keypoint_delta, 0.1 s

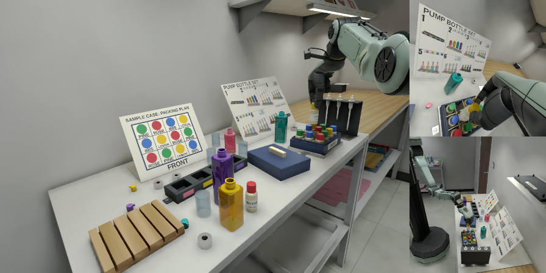R 407 179 817, -1 100 0, 13 1 99, 8, tips 19 37 149, 21 74 150, 9 54 76, -13 52 67. Base. Camera 378, -2 33 94, 100 7 0

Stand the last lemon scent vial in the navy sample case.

R514523517504501508502500493t501513497i502488496m500499501r500500500
